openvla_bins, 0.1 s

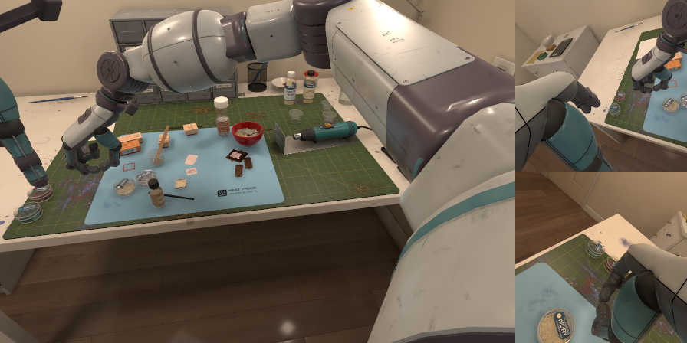R -391 -2 706, -1 78 62, -92 23 -31, 0, tips 24 46 133, 27 68 135, 9 55 82. L -341 -22 394, 0 78 63, 81 37 -45, 119, tips 22 14 152, 30 -130 154, 6 -130 154. Camera 488, 0 -77 -63

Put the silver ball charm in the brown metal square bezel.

130 125 127 129 129 129 0 128 128 128 128 128 128 128 128 128 128 128 128 128 128 128 255 128 128 128 128 128 128 128 128 128
